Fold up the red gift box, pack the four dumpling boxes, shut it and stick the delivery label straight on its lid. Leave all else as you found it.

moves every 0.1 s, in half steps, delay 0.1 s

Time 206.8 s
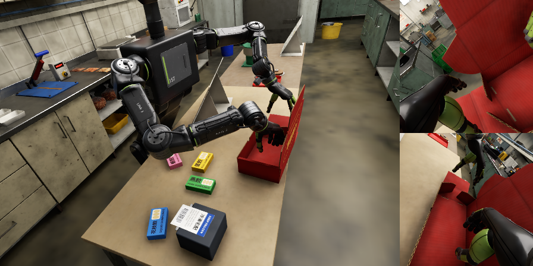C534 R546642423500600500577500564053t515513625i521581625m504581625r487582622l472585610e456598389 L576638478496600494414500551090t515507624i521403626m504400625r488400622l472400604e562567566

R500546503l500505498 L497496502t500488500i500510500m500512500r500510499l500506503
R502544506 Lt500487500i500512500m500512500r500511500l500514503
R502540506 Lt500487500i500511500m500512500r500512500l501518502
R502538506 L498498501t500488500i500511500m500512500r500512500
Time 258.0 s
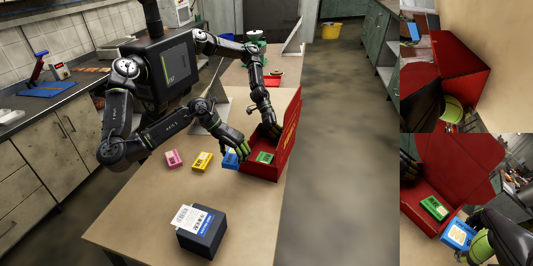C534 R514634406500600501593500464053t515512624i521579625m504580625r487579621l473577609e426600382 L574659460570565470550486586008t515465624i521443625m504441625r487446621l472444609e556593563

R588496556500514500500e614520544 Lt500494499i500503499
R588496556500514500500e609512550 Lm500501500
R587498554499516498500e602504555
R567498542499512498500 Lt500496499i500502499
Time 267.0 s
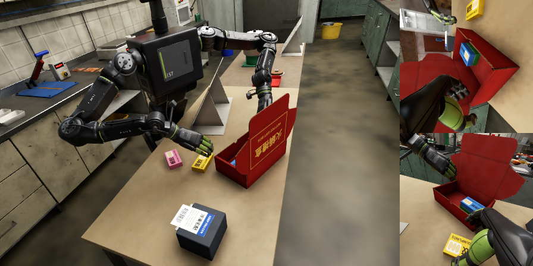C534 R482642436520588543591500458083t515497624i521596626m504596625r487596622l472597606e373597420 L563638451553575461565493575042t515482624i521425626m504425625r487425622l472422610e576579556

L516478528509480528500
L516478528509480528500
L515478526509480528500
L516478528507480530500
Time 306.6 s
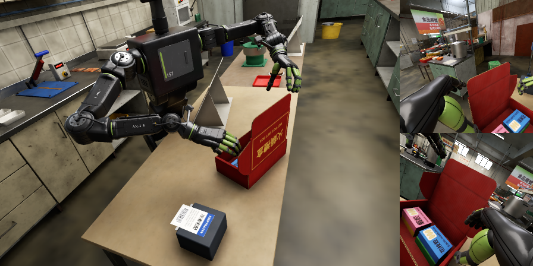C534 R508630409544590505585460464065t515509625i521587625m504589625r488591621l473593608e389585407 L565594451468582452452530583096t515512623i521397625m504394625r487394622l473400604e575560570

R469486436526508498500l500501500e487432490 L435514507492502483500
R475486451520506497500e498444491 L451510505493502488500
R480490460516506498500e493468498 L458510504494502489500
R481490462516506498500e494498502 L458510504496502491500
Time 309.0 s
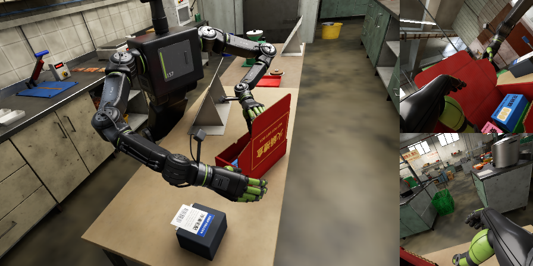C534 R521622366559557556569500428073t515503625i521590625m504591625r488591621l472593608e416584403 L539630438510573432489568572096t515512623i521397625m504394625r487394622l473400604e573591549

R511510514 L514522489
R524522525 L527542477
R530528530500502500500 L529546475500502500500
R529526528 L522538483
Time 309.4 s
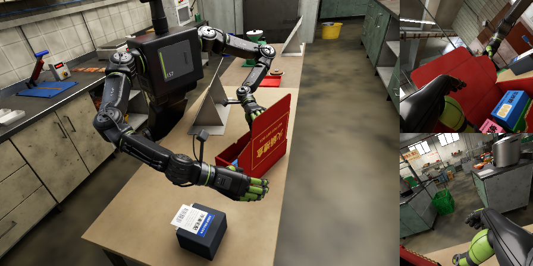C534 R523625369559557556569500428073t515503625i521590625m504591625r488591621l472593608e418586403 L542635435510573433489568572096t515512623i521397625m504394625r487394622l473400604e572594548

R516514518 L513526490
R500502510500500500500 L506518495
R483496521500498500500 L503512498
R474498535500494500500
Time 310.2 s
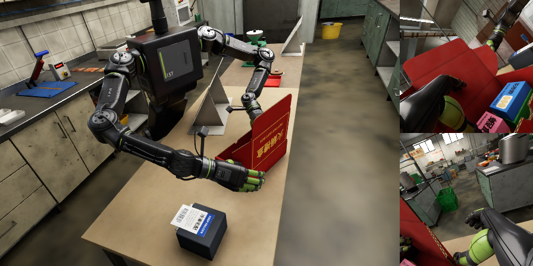C534 R522628381556557559573499431068t515508625i521590625m504591625r488591621l472593608e411586403 L545641433509574433490568573096t515510624i521397625m504394625r489395622l473400604e571596547

R512498556500490500500t500491499
R523498553t501491499
R531498547500508500500t502493500 Lt499503499r498499500
R536498538500518500500t502495500 Lr498499500
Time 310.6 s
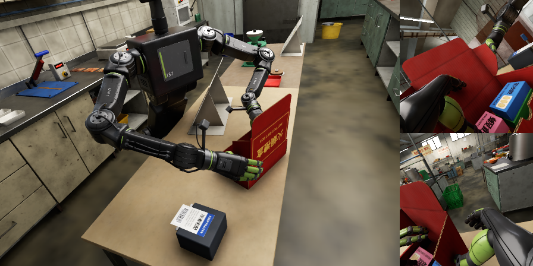C534 R523628391552558563577500436072t513504624i521590625m504591625r488591621l472593608e411586403 L545641433509574433490567573096t515510623i521397625m504394625r488395621l473400604e571596546

R534498525502522499500t502498500 Lr498499500
R535498519502524499500t503500500 Lr498499500
R529498508500522500500t503502501 Lt500503498
R516496501500514500500t503503501
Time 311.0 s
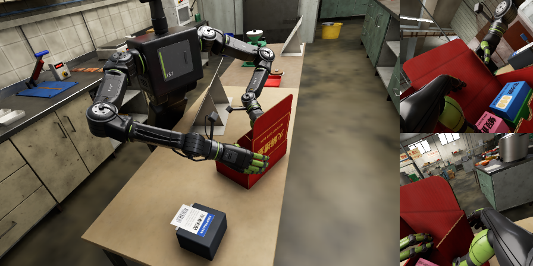C534 R531629398561557555567500426077t514498623i521590625m504591625r488591621l472593608e415576401 L545641433509574434490567573096t515510623i521397625m504394625r487394621l473400604e571596546

R505498496
Rt503504501 Lt499500500
R498498501500498500500t502504501 Lt499499501r500500501
R489496498500490500500t502505501 Lt499497501r501500500
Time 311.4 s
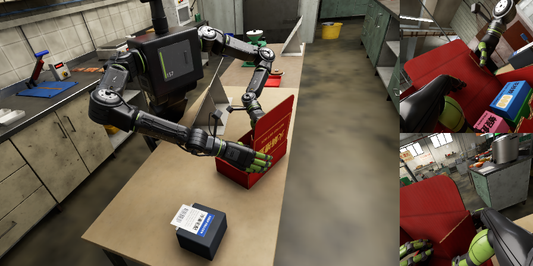C534 R533628398564557551562500422076t515499624i521590625m504591625r488591621l472593608e420568400 L546641433509574434490567573096t516511622i521397625m504394625r486394621l473400604e571596546

R477498493498484501500e450586510 Lt499497501
R465500484498482501500t501504500e454578515 L499508498r501501500
R463496478499480498500e471562515
R454492457499478498500e480546513 Lt499501500
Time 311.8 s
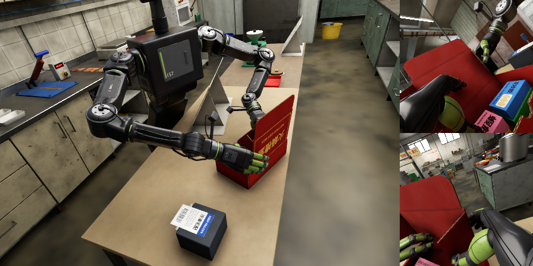C534 R529628397558558558570501429073t517503625i521590625m504591625r488591621l473593608e412581402 L546641433509574433490567573094t516505624i521397625m504394625r487394621l473399604e571597546

R449482440500482500500t499501499
R448466432t499499500
R455462441t499498500
R474476469t499498500 Lt500503499
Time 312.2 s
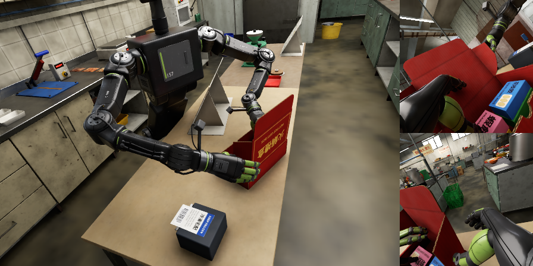C534 R518625386551558564578500438071t516505624i521591625m504591625r488591621l473593608e408587404 L545642432509574433490568573093t515503624i521397625m504394625r488394622l472399604e571597546

Lt500504499
R501498502
Lt501503500
Lr500499500
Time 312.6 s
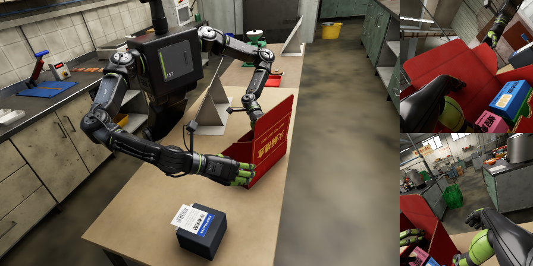C534 R515622381551558564578500438073t515503624i521591625m504591625r488591621l473593608e406586403 L545642432509574433490568573092t515503624i521397625m504394625r488395622l472399604e571597546

hold
Lt501504499
hold
hold
Lt501504499
Lt502504500r499499499
Lt502504499
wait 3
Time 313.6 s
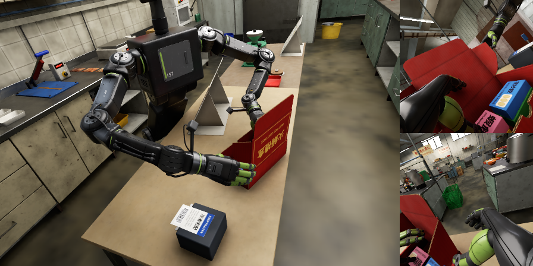C534 R515622382551558564578500437073t515503624i521591625m504591625r488591621l473593608e407585403 L546642432509573433490568573092t516503624i521397625m504394625r488394621l472399604e571597546

hold
Lt502504500
hold
Lr499499500
hold
Lr499499501
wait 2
Lr500499500
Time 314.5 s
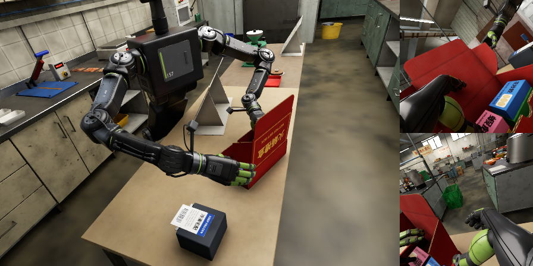C534 R515622382551558564578500437073t515503624i521591625m504591625r488591621l473593608e407585403 L546642432510573433490568573092t516503624i521397625m504394625r487394622l472398604e571597546

hold
Lr500499499
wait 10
Lr499500500
hold
Lr500500499
Lr500500499
Lr500499500
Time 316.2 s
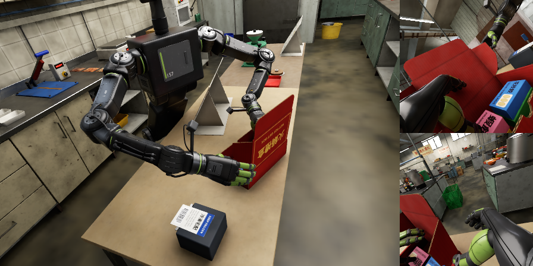C534 R515622382551558564578500437073t515503624i521591625m504591625r488591621l473593608e407585403 L546642432510573433490568573092t516503624i521397625m504394625r487394621l472398603e571597546

Lr500500501
hold
Lt501505499
hold
Lr500499500
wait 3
Re503522508 Lr499499499
Re504534512
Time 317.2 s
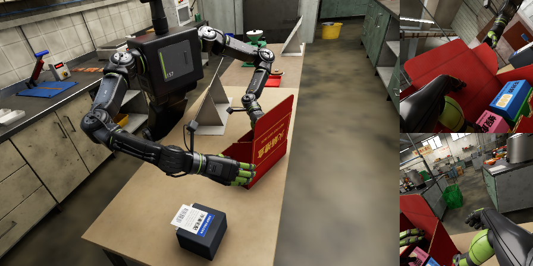C534 R515622382551558564578500437073t515503624i521591625m504591625r488591621l473593608e407585403 L546642432510573433490568573092t516503624i521397625m504394625r488394622l472398603e570597546

Re505538514
Re508536514
Re508536517
R498496501e513538517
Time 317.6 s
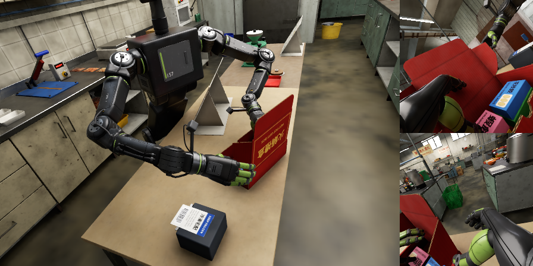C534 R515622382551558564578501437073t515503624i521590625m504591625r488591621l473593608e407593406 L546642432510573433490568573092t516503624i521397625m504394625r487394621l472398603e571597546

Re515540519
Re517538519 Lr500499500
Re521536521 Lt502505499
Re524534522
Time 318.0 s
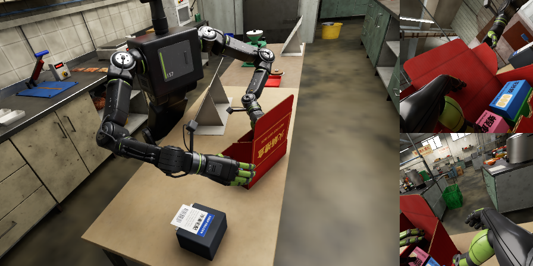C534 R515622382551558564578500438073t515503624i521591625m504591625r488591621l473593608e410601410 L546642432510573433490568573092t516503624i521397625m504394625r487394621l472398603e571597546

Re522528519 Lt502505499
R498500501 Lt502504499
Lr499499500
Lt502505499
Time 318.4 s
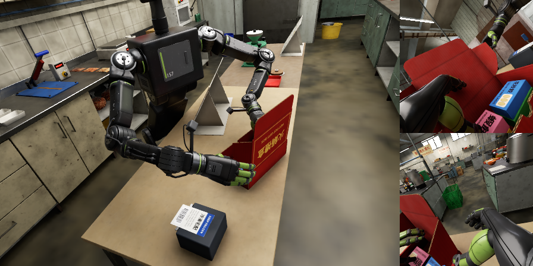C534 R515622382551558564578500438073t515503624i521591625m504591625r488591621l473593608e414607414 L546642432510573433490568573092t517503624i521397625m504394625r488394621l472398603e570597546

hold
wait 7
R516472511490502510500t500508500i500492500m500492500r500491500l500492501 Lr500499500
R531448521479504521500t500504500i500498500m500499500r500495500l500495501
R539436525474504525500t501516500i500492500m500496500r500495500l500495501
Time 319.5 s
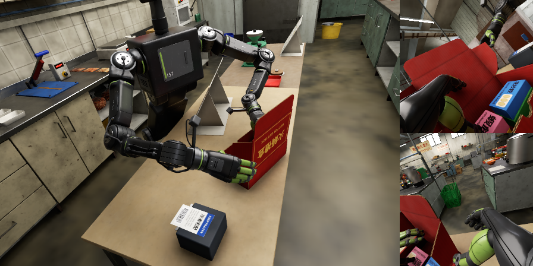C534 R516620382549561562578501437070t515504624i521589625m504590625r488589621l473591608e414606413 L546642432510573433490568573093t516503624i521397625m504394625r487394622l472398603e570597546

R538440526475504527500t500504500m500495500r500495500l500495500
R538440526475504527500t500504500m500495500
R536442528475504527500t499500500i500496500m500495500r500495500l500496500
R537444529475504527500t500503500i500498500m500499500 Lr499499500
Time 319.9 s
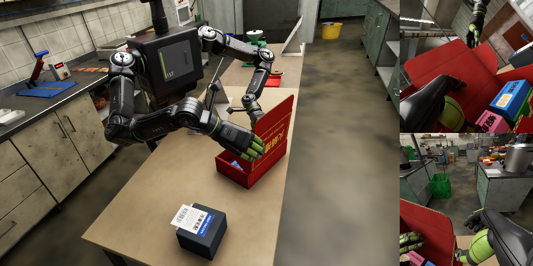C534 R525607388535582545575504434054t515514625i521581625m504583625r488581621l473582609e421595407 L546642432510573433490568573093t517503624i521397625m504394625r488394622l472398603e570597546

R538444534476504528500t501516497i500492499m500496499
R538446536476502528500t500501500i500499500m500497500
R539448538475502527500
R538450539475504527500t499492501
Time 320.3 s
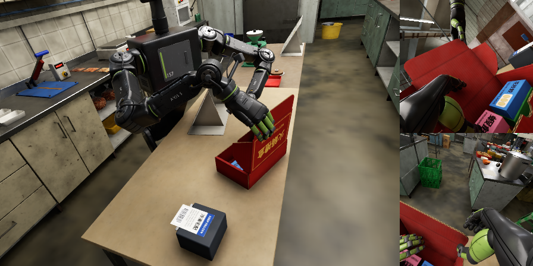C534 R533596394517594529572507431042t516521624i521577625m504579625r488579621l473581609e435582405 L546642432510573433490568573093t517503624i521397625m504394625r488394622l472398603e570597546

R538450539475504527500
R538452539475504527500
R535456539478502524500
R521472524487502515500
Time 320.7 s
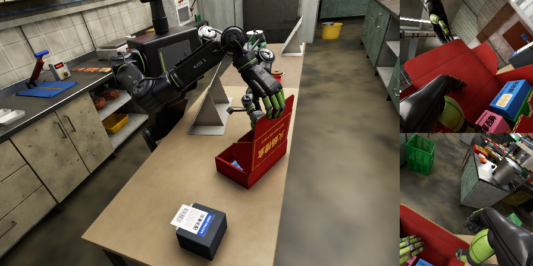C534 R541586402499599510568508427048t515515624i521579625m504579625r488579621l473581609e452567410 L546642432510573433490568573092t517503624i521397625m504394625r488394622l472398603e570597546

hold
R496498498
hold
Lr499500499
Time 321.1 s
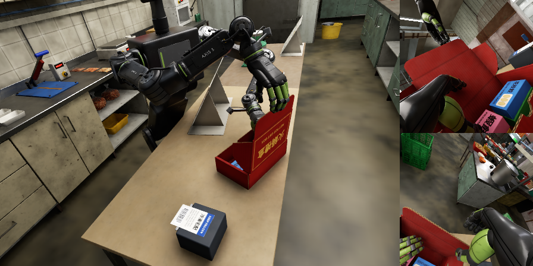C534 R543584403494600506567509427048t515515624i521579625m504579625r488579621l473581609e458562414 L546642432510573433490568573092t517503624i521397625m504394625r487394622l472398603e570597546

hold
hold
Lr500499500
hold
hold
hold
hold
Lr500499500
hold
hold
hold
Lr501499500
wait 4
Lr499500500
R496504501499500498500t500505500i500495500m500495500r500495500l500496500
R494520502498500497500 L497506500
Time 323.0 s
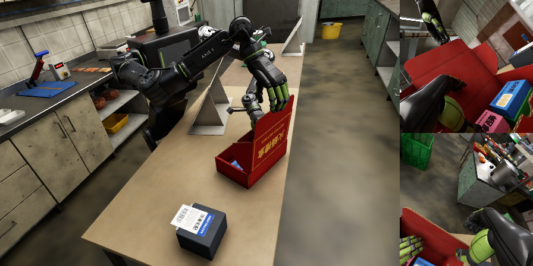C534 R543584403494600507568509427048t515515624i521579625m504579625r488579621l473581609e458563414 L546642432509573433490568573092t517503624i521397625m504394625r488394622l472398603e570597546

R494532502498500497500t500505500i500495500m500495500l500496500
R494536502t500504500i500495500m500495500r500496500l500496500e487518493 L497510500
R496532501499498498500t500504500i500495500m500495500r500496500l500496500 L497510500e498502494
R496530501t500504500i500494500m500495500r500496500l500496500
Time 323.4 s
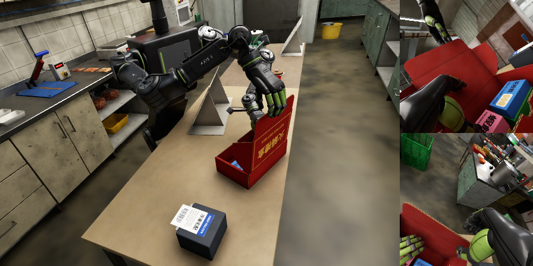C534 R542589404496600505568507427038t515520624i521573626m504574625r488574621l473577609e455566412 L546642432510573433490568573092t517503624i521397625m504394625r488394622l472398603e570597546

R498526501500500500500t500504500i500494500m500495500r500496500l500496500
Rt500504500i500494500m500495500r500496500l500495500 Lr499500499
Rt500504500i500494500m500495500r500496500l500495500
R497498500t500504500i500494500m500495500r500496500l500495500
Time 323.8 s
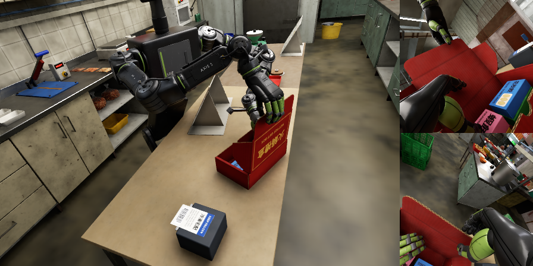C534 R542595404496600504568506427026t515525624i521565626m504566625r488569621l473571609e454569412 L546642433509573433490568573091t517502624i521397625m504394625r488394622l472398603e571596546

Rt500505500i500494500m500495500r500496500l500495500
Rt500505500i500494500m500495500r500496500l500495500
Rt500505500i500494500m500495500r500496500l500495500 Lr500500501
Rt500505500i500494500m500495500r500496500l500495500
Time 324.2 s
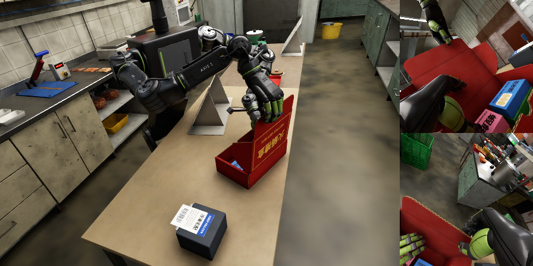C534 R542595404496600504568506427014t515530624i521558626m504560625r488564621l473565609e454569412 L546642432509574433490568573091t517502624i521397625m504394625r487394621l472398603e571596546

Rt500505500i500494500m500495500r500496500l500495500
Rt500505500m500495500r500496500l500495500
Rt500505500i500498499m500495500r500496500l500495500
Rt500505500r500496500l500495500
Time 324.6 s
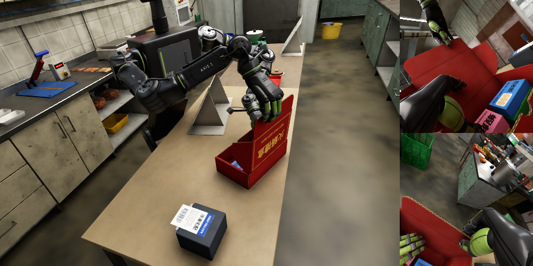C534 R542595404496600505568506427002t515536625i521552626m504554626r488559621l473559609e454569412 L546642433509573433490568573091t517501624i521397625m504394625r488395622l472398603e571597546

R494500502494500495500t500506498i500494498m500499499r500489500l500492500
R487500510483500485500t501512496i499490497m500498498
R481502515475500477500t501516493i499487495m501496497
R481502517472500473500t502518493i499489496r501497499
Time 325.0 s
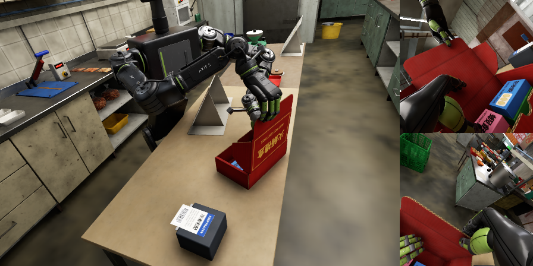C534 R542595404499600501568501427000t515537625i521552626m504553626r487552622l472552610e452571410 L546642433509573433490568573091t517501624i521397625m504394625r488395622l472398603e571597546

R481506517472502473500t502520493i499489496m500496499r501496498
R481510517472502473500t502519493m500497499 Lr499498500
R479514519472500473500r500497498l501497499 Lr498498499
R481516517472500473500 Lr498497499
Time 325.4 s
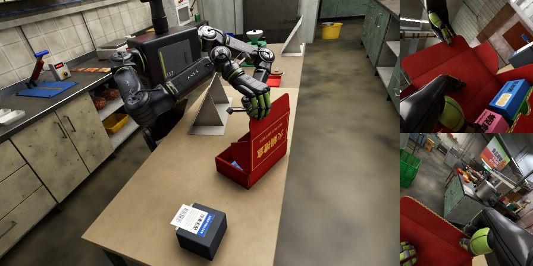C534 R539595408521595477565469430000t515537625i522549625m504551625r487550623l472552610e443577407 L546642433510573432490568572091t517501624i521397625m504394625r488396622l472398603e570597546

R481522517472502473500
R481528517472502473500
R482536516472502473500e472544503 Lr497496499
R484540515474502472500m500498499l502496498e478542507
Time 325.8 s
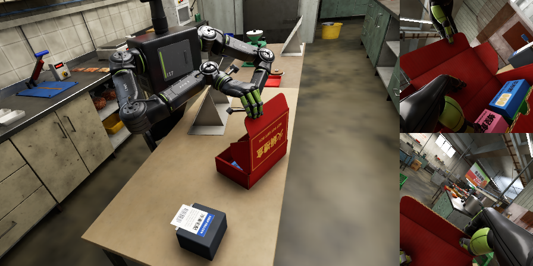C534 R535596411539582458556443440000t515537624i522550626m504551625r487551622l472552610e437585407 L546642433510573432490568572090t516501624i521397625m504394625r488396622l472398603e570597546

R486544511475502474500 Lr498496499
R487542510473500475500
R489542508472500473500r501496498l501500500
R492542506472502473500 Lr500498500
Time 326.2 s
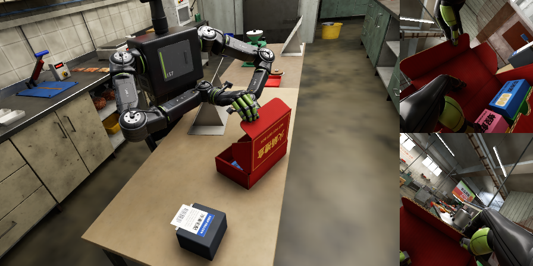C534 R533601414552565444544424452000t516538624i522550626m504551625r487551622l473549609e433593409 L546642433509573433490568573090t517501624i521397625m504394625r486393621l472398603e571597546

R495536504477502480500 Lr500499500
R497522502490500490500
hold
Lr501500500
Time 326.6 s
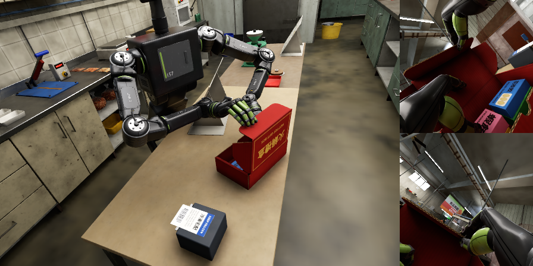C534 R532606415561543434529410468000t516537625i522550626m504551625r487550622l474550609e431600412 L546642432509573433490568573090t517501624i521397625m504394625r486392621l472398603e571597546

Lr501501500
R500508497
Re503496498
Lr500501500
R500508500t501512496i498492497m500499500r501498499l499500500
R497508502505500506500t500503499i500498499r500499500l499500500
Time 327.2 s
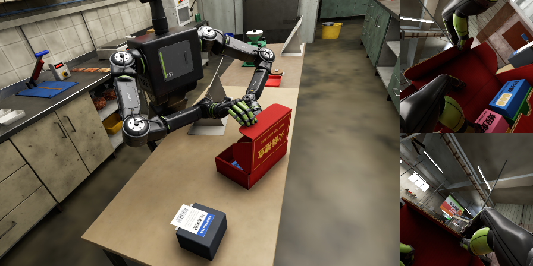C534 R532606415562543434529410468000t516537625i522550626m504551625r487550622l474550609e431600411 L546642432509573433490568573091t517501624i521397625m504394625r487394621l472398603e571597546

R495512504510500510500t500498500i500501500m500502500r500502500l500502500
R497518502511500512500t500497500i501503501m500504500r500504500l500504500
R497524502510500510500t500494500i500507500m500507500r500509500l501508500
R498524501510500510500t500482499i500524499m500515500r499523500l499521500
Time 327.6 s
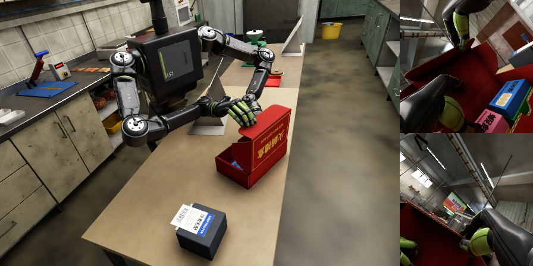C534 R531607416560548436533412465003t515535625i522553626m504553625r487552622l473551609e431600411 L546642432509573433490568573091t517501624i521397625m504394625r488394621l472398603e571597546

R500524500510500510500t500473499i500536496m501528499r500531499l499526501
R500524500510500510500t500481500i498529495m501526498r501523499l499519501
R500524497510500510500t500491500i498513498m501522497r501511499l501513499
R500522497510500510500i499498501m501512497l500509499e502496499
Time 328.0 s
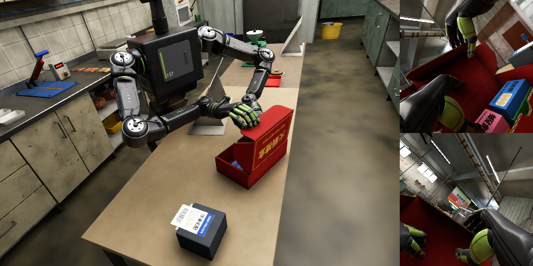C534 R531613417556557440539418458058t515511624i522587624m504583625r487582622l472577610e430601412 L546642432509573433490568573091t517501624i521397625m504394625r487394621l472398603e571597546

R502522496510500510500i500494503
R502522493512500509500i500493502m499495502r500496501
R502524493512500509500i500492501m499490503
R502522493510500510500i500491500m499490503r501496501
